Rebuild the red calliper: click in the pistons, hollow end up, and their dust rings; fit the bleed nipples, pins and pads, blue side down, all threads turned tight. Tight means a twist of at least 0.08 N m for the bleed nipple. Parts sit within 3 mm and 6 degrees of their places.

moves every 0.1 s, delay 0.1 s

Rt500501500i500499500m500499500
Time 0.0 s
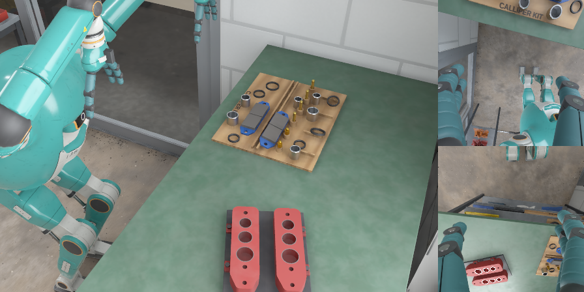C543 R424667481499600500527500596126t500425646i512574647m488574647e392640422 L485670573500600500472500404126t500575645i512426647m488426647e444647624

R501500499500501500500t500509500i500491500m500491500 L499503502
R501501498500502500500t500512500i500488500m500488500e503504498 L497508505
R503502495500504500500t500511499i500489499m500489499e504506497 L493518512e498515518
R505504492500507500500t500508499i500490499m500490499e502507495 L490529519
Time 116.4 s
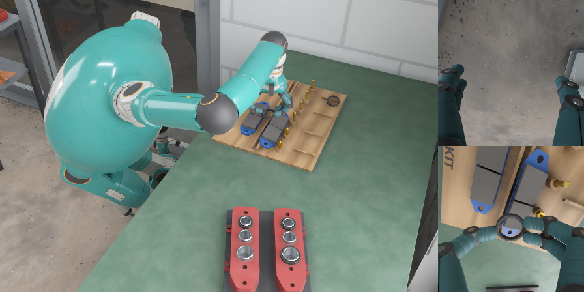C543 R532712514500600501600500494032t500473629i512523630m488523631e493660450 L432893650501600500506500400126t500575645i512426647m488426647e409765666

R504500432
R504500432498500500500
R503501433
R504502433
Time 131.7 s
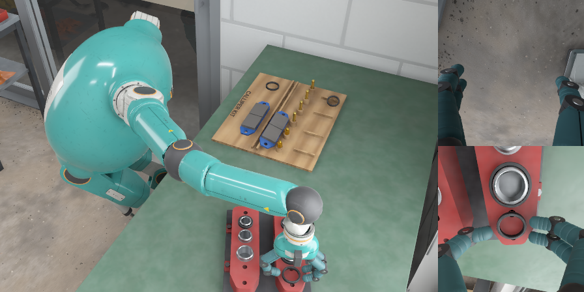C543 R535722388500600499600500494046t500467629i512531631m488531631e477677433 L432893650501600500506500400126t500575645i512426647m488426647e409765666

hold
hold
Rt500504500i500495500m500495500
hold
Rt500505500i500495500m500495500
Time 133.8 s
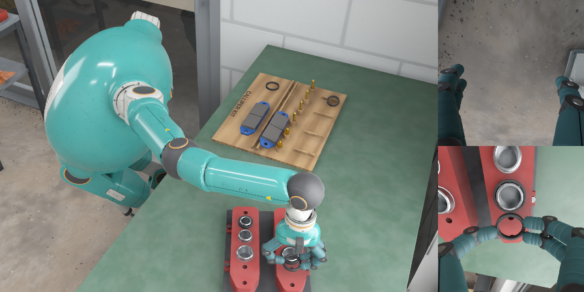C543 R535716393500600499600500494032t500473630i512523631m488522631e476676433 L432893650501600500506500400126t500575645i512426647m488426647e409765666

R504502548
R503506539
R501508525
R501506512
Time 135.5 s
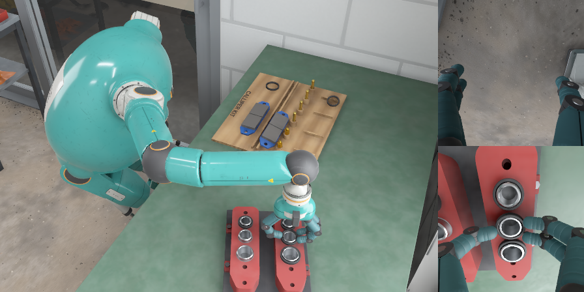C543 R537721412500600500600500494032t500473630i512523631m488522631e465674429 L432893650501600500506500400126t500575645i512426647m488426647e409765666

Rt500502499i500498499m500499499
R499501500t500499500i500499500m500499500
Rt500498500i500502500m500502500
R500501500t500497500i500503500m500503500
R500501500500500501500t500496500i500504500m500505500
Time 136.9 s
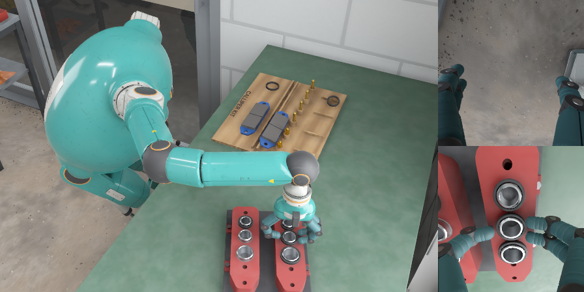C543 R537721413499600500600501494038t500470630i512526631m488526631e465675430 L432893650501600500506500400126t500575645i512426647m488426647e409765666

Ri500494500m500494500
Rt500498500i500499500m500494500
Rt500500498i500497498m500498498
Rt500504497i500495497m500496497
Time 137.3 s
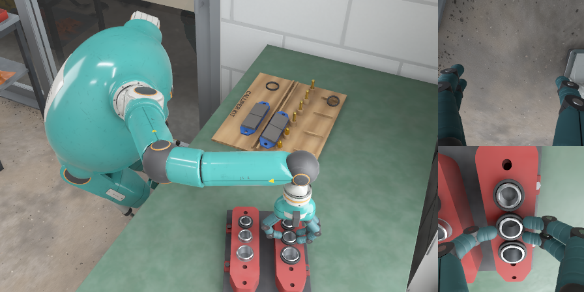C543 R537721413499600500600501494032t500473630i512523632m488522632e465675430 L432893650501600500506500400126t500575645i512426647m488426647e409765666

Rt500507497i500493497m500494497
Ri500493497m500494497
Rt500509497i500491497m500492497
hold
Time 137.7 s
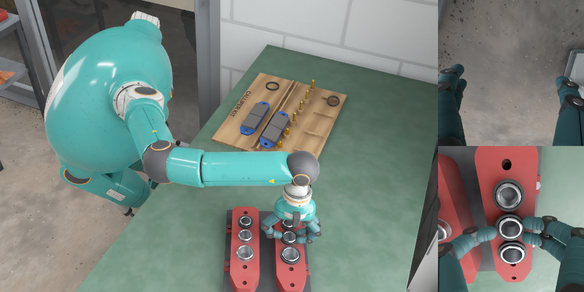C543 R537721413499600500600501494032t500473629i512523631m488522631e466675430 L432893650501600500506500400126t500575645i512426647m488426647e409765666

hold
R499500500500499500500t500514494i500487494m500487494
R499501500500498500500t500521489i500481490m500482491
R499506500500499500500t500522488i500479490m500480490
R499511500500501500500t500523487i500479489
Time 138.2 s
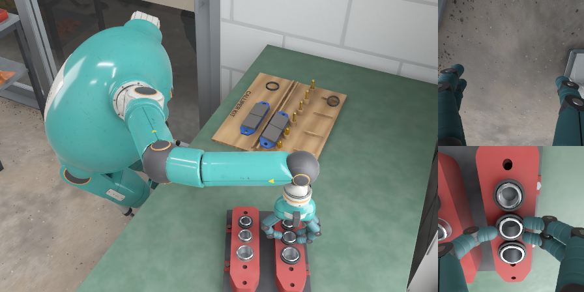C543 R537721413499600500600501495032t500474630i512523631m488522631e465675430 L432893650501600500506500400126t500575645i512426647m488426647e409765666

R500514500
R500517500
R499517500
hold
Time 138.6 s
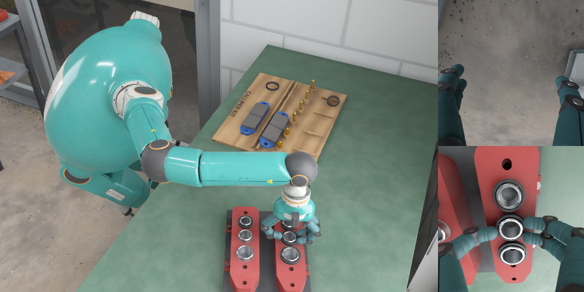C543 R537722413501600500600499494032t500474629i512524631m488523631e465675429 L432893650501600500506499400126t500575645i512426647m488426647e409765666

R500516500500500502500
hold
Rt500517492i500483493m500483493
R500512500t500506498i500494498m500494498
R500508500t500499500i500501500m500500501
R500504500t500498500i500502500m500502500
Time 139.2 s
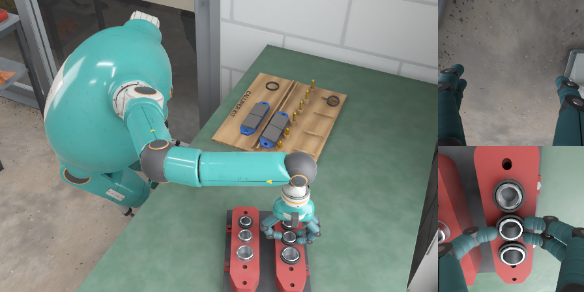C543 R537722413501600500600499494033t500474628i512524630m488523630e465675429 L432894650501600500506499400126t500575645i512426647m488426647e409765666

R500498500t500496501i500504501m500504501
R500491500t500495501i500505501m500505500
R501485501t500496501i500506500m500507500
R503482509i500504500m500505500
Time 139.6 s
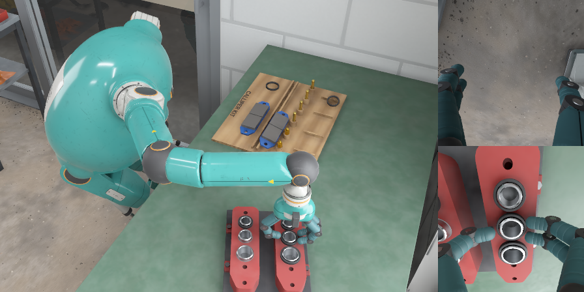C543 R536721413499600500600501494039t500470628i512527631m488527631e465675430 L432893650501600500506500400126t500575645i512426647m488426647e409765666

R507482519501500499500t500499501
R513487536503500498500
R519493550504500498500
R522495559504500499500e517498507
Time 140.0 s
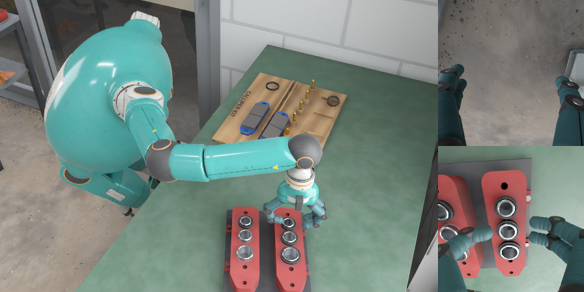C543 R539714421501600502600499494046t500468629i512531631m488531631e468674430 L432893650501600500506500400126t500575645i512426647m488426647e409765666

R523495562504500498500
R523495563504500498500
R522497562505500498500
R523498562505500498500
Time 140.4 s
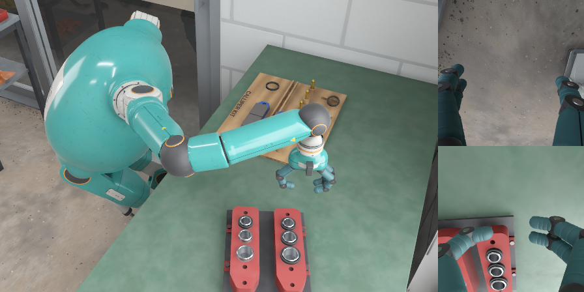C543 R549712447503600507600497494046t500468629i512531631m488531631e476674434 L432893650501600500506500400126t500575645i512426647m488426647e409765666

R523498562505500498500e528499517
R523498563504500498500e529499520
R523498562504500497500e530500522
R522500562504500498500e530500525
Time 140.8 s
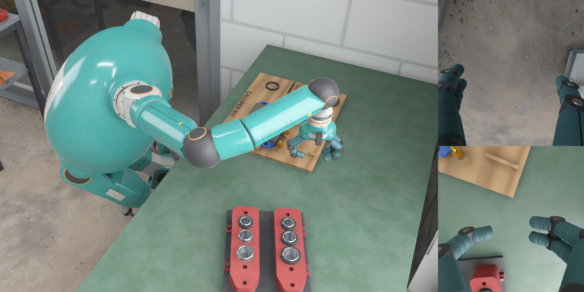C543 R560711474506599513600495494046t500468629i512531631m488531631e489674441 L432893650501600500506500400126t500575645i512426647m488426647e409765666

R523501562505500498500
R523502562505500498500
R522502562504500497500
R522502562504500497500
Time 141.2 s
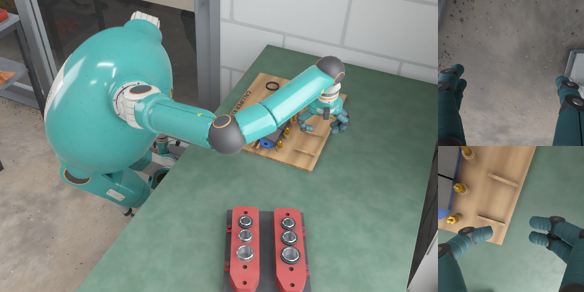C543 R570711501509598520599493493046t500468629i512531631m488531631e503674453 L432893650501600500506500400126t500575645i512426647m488426647e409765666

R522503562504500498500e526501540
R523504562505500498500e524501543
R523505561505500497500e521502544
R522506559504500497500e519504547
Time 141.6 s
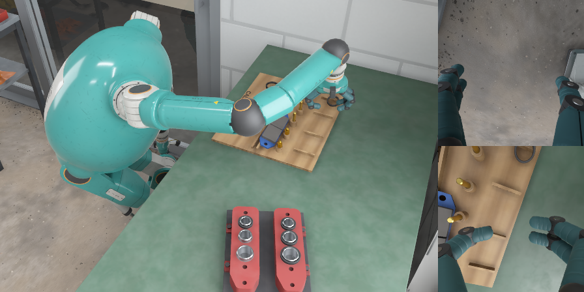C543 R580712528512596526599490493046t500468629i512531631m488531631e515675471 L432893650501600500506500400126t500575645i512426647m488426647e409765666

R520504555503500498500e514503548
R515508542503500498500e509504535
R509511526
R505507512
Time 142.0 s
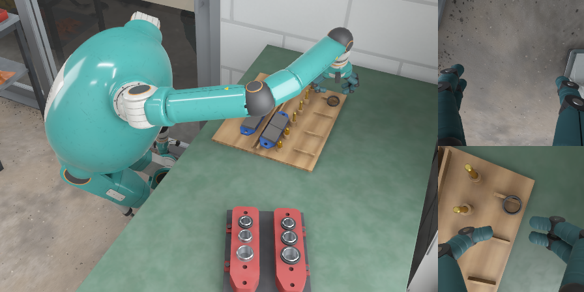C543 R588716550514594530599488492046t500468629i512531631m488531631e521677490 L432893650501600500506500400126t500575645i512426647m488426647e409765666

hold
R500500500
hold
R500501499
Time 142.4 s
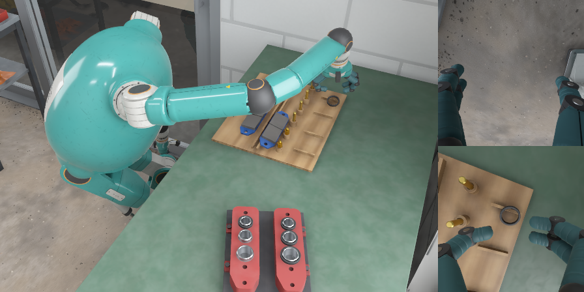C543 R589717554515594531599487492046t500468629i512531631m488531631e522678493 L432893650501600500506500400126t500575645i512426647m488426647e409765666

R500508499502500499500
R500515500503501499500
R501521502503502499500
R502523505503501498500
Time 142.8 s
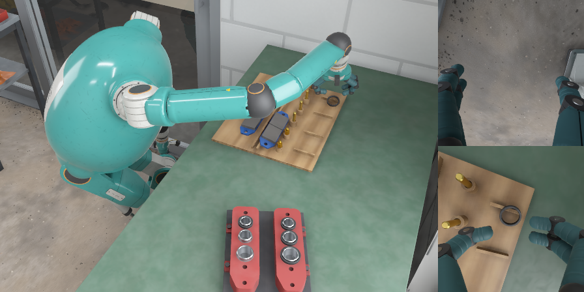C543 R589721553516593533599486491046t500468629i512531631m488531631e522680490 L432893650501600500506500400126t500575645i512426647m488426647e409765666

R503521506
R503516505
R502511505
R501507502
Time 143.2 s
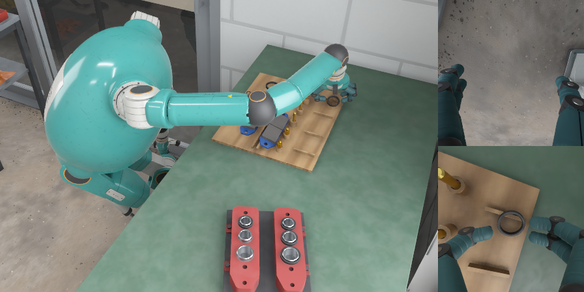C543 R591729556518592535598485490046t500468629i512531631m488531631e523685489 L432893650501600500506500400126t500575645i512426647m488426647e409765666

hold
R500501500
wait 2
Rt500506500i500496500m500496500
Rt500507500i500495500m500495500
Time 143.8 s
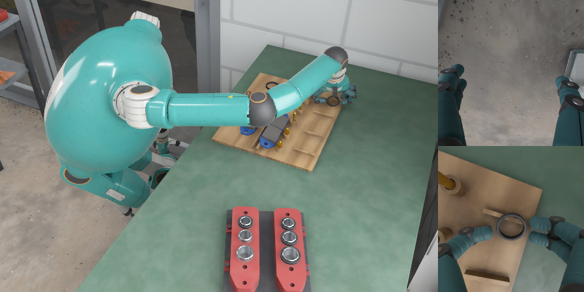C543 R591731556518592535598485489046t500468629i512531631m488531631e523686490 L432893650501600500506500400126t500575645i512426647m488426647e409765666

Ri500495500m500495500
Rt500503500i500495500m500495500
Rt500502500i500495500m500495500
Rt500502500i500495500m500495500
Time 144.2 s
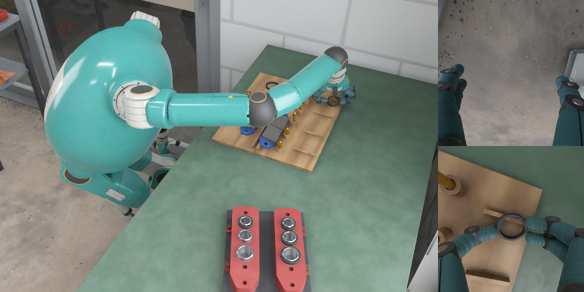C543 R591731556518592535598485489034t500475629i512526631m488526631e523686490 L432893650501600500506500400126t500575645i512426647m488426647e409765666

Rt500498500i500499500m500499500
Rt500500499i500498499m500498499
Rt500501499
Rt500503499i500497499m500497499
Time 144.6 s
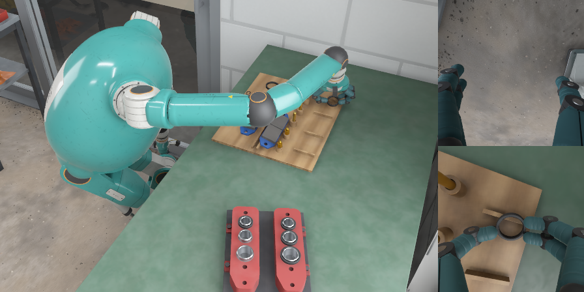C543 R591731556518592535598485489032t500474629i512524631m488523631e523686490 L432893650501600500506500400126t500575645i512426647m488426647e409765666

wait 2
R498493496
R494485489499500501500
R486476473498500501500
R477472459497500501500e486483460
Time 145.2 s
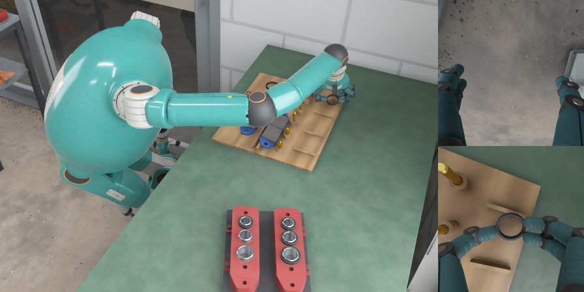C543 R590728554517592534598485490032t500474630i512524631m488523631e522684488 L432893650501600500506500400126t500575645i512426647m488426647e409765666

R472468448497500502500e480480453
R469469443496500503500e476480454
R467479441496500503500
R467490441496500503500
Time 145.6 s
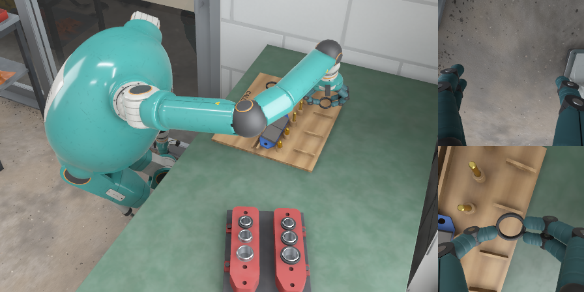C543 R576714530515594529599487490032t500474630i512524631m488523631e514676469 L432893650501600500506500400126t500575645i512426647m488426647e409765666

R468497441495500503500
R468498441495499503500
R468498441495499503500
R468498441496500503500e460495466
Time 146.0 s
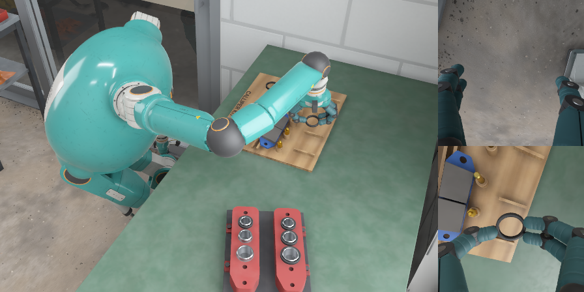C543 R562712505512597523599489492032t500474630i512524631m488523631e500675450 L432893650501600500506500400126t500575645i512426647m488426647e409765666

R467499441496500503500
R467500441495500503500
R468501442495500503500
R468501442496500503500
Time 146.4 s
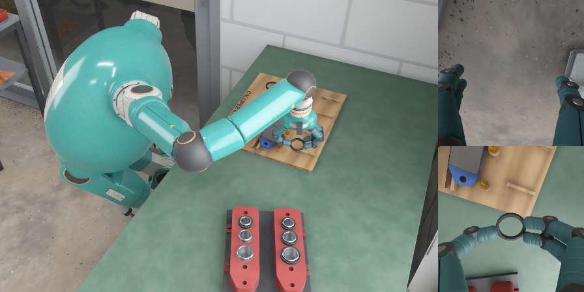C543 R548712480509598516599492492032t500474630i512524631m488523631e482674437 L432893650501600500506500400126t500575645i512426647m488426647e409765666

R468502442496500503500
R468503441495499503500
R468503441495499502500
R468503441495500502500e461499493
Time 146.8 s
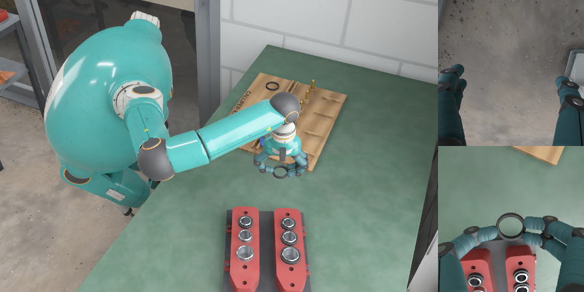C543 R535712458506599511600495493032t500474630i512524631m488523631e463672429 L432893650501600500506500400126t500575645i512426647m488426647e409765666

R468504441495500503500e465500495
R468504442495500503500e468500497
R469504443495500502500
R471505448496500502500
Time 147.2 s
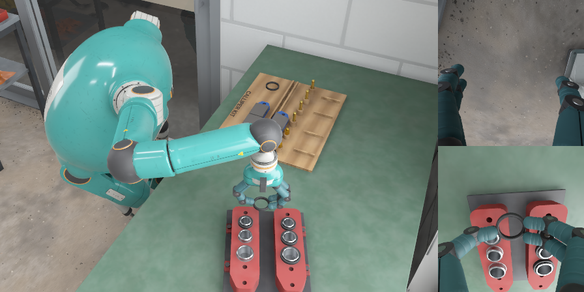C543 R521714432502600505600498493032t500474630i512524631m488523631e447672427 L432893650501600500506500400126t500575645i512426647m488426647e409765666

R478508461497500502500
R486511475
R494508488498500501500
hold
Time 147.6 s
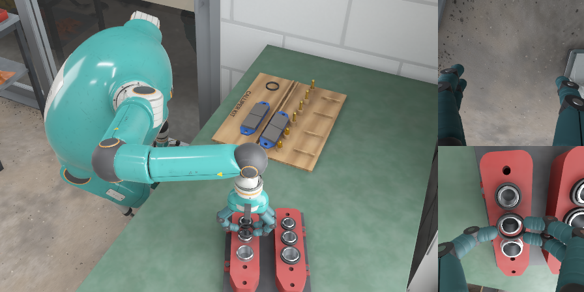C543 R511718414500600501600500493032t500474630i512524631m488523631e439671428 L432893650501600500506500400126t500575645i512426647m488426647e409765666

hold
hold
hold
R500501501
R501502501
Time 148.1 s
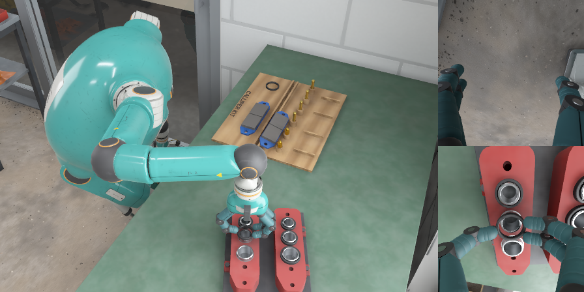C543 R511718414500600500600500494032t500474630i512524631m488523631e438671428 L432893650501600500506500400126t500575645i512426647m488426647e409765666

R500504500
R500505500
R500505500
R500505500
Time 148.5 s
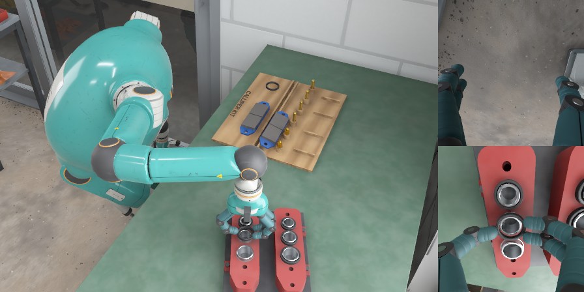C543 R511719415500600500600500494032t500474630i512524631m488523631e438671428 L432893650501600500506500400126t500575645i512426647m488426647e409765666

hold
hold
hold
R500500500500499500500t500508496i500493497m500493497
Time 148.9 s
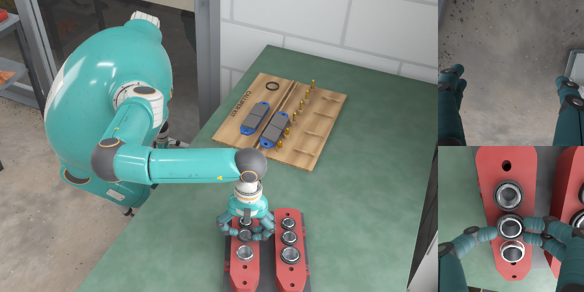C543 R511721415500600500600500493032t500474630i512524631m488523631e438671428 L432893650501600500506500400126t500575645i512426647m488426647e409765666

R500500500501498500500t500515492i500487494m500487494
R500500500501499499500t500522488i500481491m500481491
R500501500500501499500
R500506500500502500500t500523487i500480491
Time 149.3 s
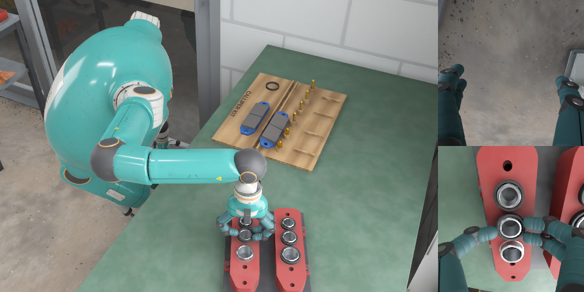C543 R511721414501600501600499495032t500474630i512523631m488523631e438671428 L432893650501600500506500400126t500575645i512426647m488426647e409765666

R500512500t500523486
R500513500
R500515500
R500516500
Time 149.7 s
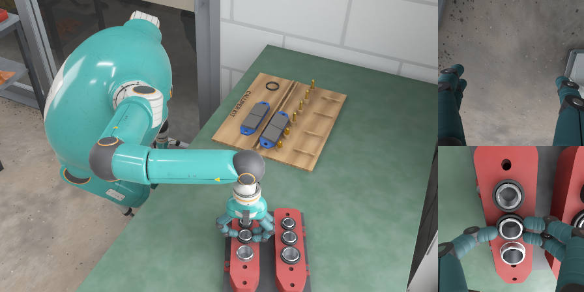C543 R511722414501600500600499493032t500474629i512524631m488523631e438671428 L432893650501600500506500400126t500575645i512426647m488426647e409765666

hold
hold
R500511500t500512495i500489496m500489496
R500508500t500500501i500499500m500499500
R500504501t500498500i500501500m500501500e501504499
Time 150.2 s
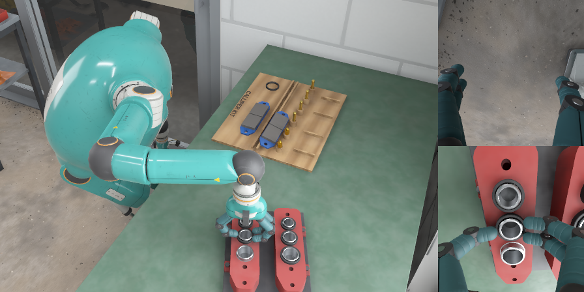C543 R511722414501600500600499493032t500474628i512523630m488523630e437671428 L432894650501600500506499400126t500575645i512426647m488426647e409765666

R500499501t500497500i500503500m500503500
R500491500t500496500i500504500m500504500
R501484501t500493502i500508501m500509501
R501482505t500495502
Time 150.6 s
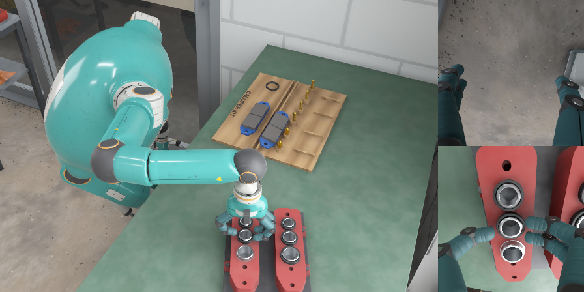C543 R511720414500600501600500493039t500470628i512527630m488526631e438672428 L432893650501600500506500400126t500575645i512426647m488426647e409765666

R502484512500499500500
R505488528500498500500m500502500
R509493545500497500500
R511496556500497500500
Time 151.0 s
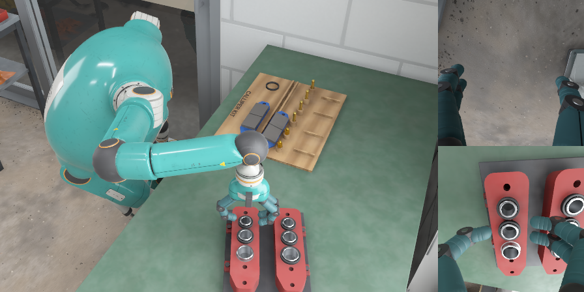C543 R512714423500600500600500495049t500466630i512532631m488532631e439671428 L432893650501600500506500400126t500575645i512426647m488426647e409765666

R512497561500496500500
R512496563501496500500
R512496564501496500500
R512497564501496500500
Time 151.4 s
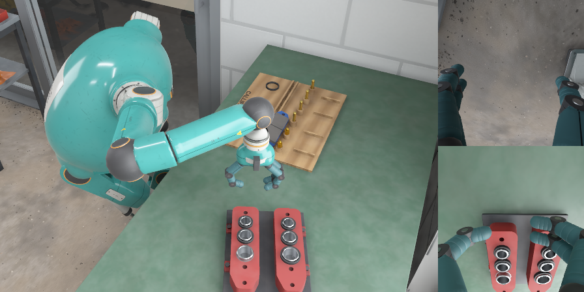C543 R518712449500600500600500501049t500466630i512532631m488533631e447671428 L432893650501600500506500400126t500575645i512426647m488426647e409765666

R512497564501496500500
R512497563501497500500
R511498563501496500500e549502514
R511499564500496500500e551498520
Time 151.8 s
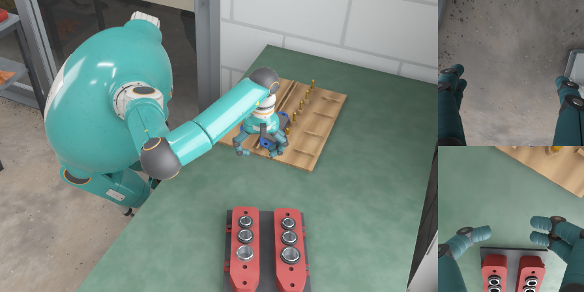C543 R523711476500600500600500506049t500466630i512532631m488533631e464672430 L432893650501600500506500400126t500575645i512426647m488426647e409765666

R512499564500496500500e553498526
R512500563501496500500
R512500563501496500500
R511501563501497500500
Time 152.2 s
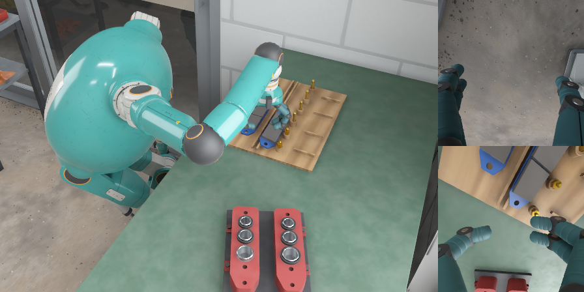C543 R528711503500600500599500513049t500466630i512532631m488533631e487672441 L432893650501600500506500400126t500575645i512426647m488426647e409765666

R511502563500497500500
R512502563500496500500e539496549
R512502564501496499500
R511503563501496499500
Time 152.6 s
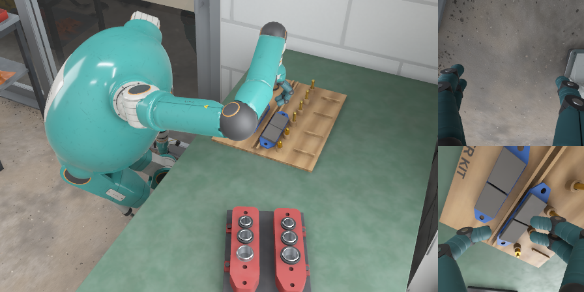C543 R533711531500600500598500518049t500466630i512532631m488533631e507671460 L432893650501600500506500400126t500575645i512426647m488426647e409765666

R511504563500496500500
R511504563500496500500
R511504563501496499500e514498558
R511504560501496499500e508497556
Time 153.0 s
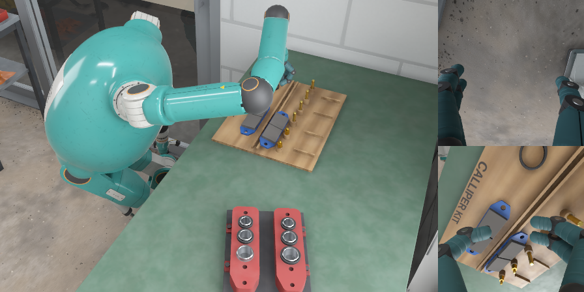C543 R538713558499600500597501523049t500466630i512532631m488533631e519671485 L432893650501600500506500400126t500575645i512426647m488426647e409765666

R510504556501496499500
R508508542500497499500
R505510527
R503508512
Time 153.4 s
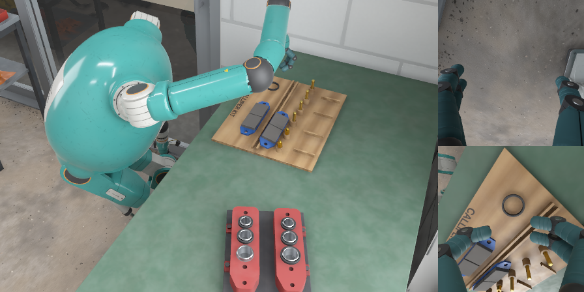C543 R543716579500600500596500528049t500466630i512532631m488533631e521671508 L432893650501600500506500400126t500575645i512426647m488426647e409765666

hold
hold
hold
R499508499
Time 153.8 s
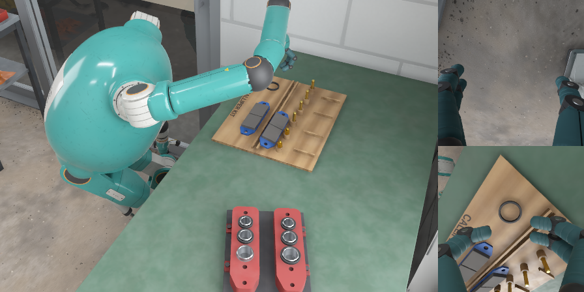C543 R543717581500600500596500528049t500466630i512532631m488533631e521672511 L432893650501600500506500400126t500575645i512426647m488426647e409765666

R499517499
R500524499
R500526499
R500523500
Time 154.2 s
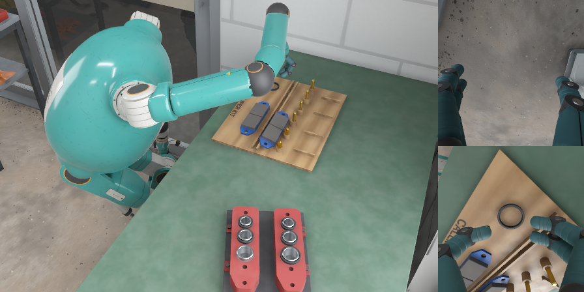C543 R543725580500600500596500528049t500466630i512532631m488533631e522676510 L432893650501600500506500400126t500575645i512426647m488426647e409765666

R500518500
R500512500
R500508500
hold
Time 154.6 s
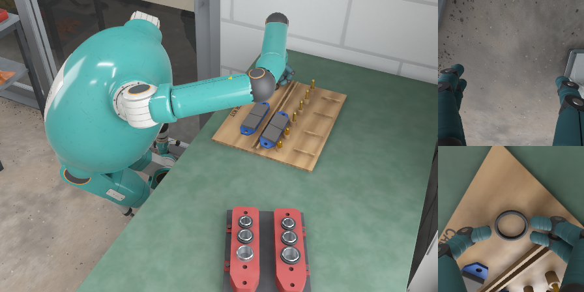C543 R543732580500600500596500528049t500466630i512532631m488533631e523680509 L432893650501600500506500400126t500575645i512426647m488426647e409765666

R500501500
hold
hold
Rt500505499i500495499m500495499
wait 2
